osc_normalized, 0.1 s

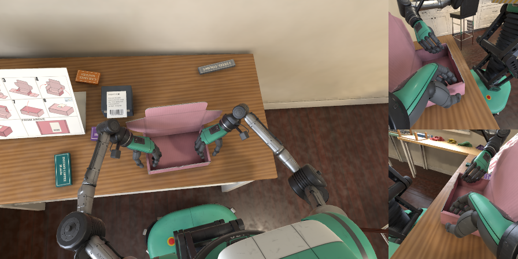R 404 -50 69, -49 7 -87, 7 100 4, 32, tips 15 24 124, 21 70 125, 4 70 125, -13 71 121, -28 73 109. L 413 189 69, -50 -2 -87, 3 100 -4, 31, tips 15 -24 124, 21 -70 125, 4 -70 125, -12 -71 121, -27 -72 109. Base. Camera 203 191 1105, 28 -19 -94, -23 -97 13

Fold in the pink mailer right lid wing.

[0.000, 0.002, 0.058, -0.013, -0.114, -0.004, 0.26, 0.000, 0.000, 0.000, 0.000, 0.000, 0.000, 0.000, 0.000, 0.000, 0.000, 0.006, 0.000, 0.000, 0.006, 0.000, 0.002, -0.004, 0.060, -0.005, -0.108, 0.009, 0.27, 0.000, 0.000, 0.000, 0.000, -0.006, 0.000, 0.000, 0.000, 0.000, 0.000, 0.000, 0.000, 0.000, 0.000, 0.000, -0.003, 0.000, 0.000]
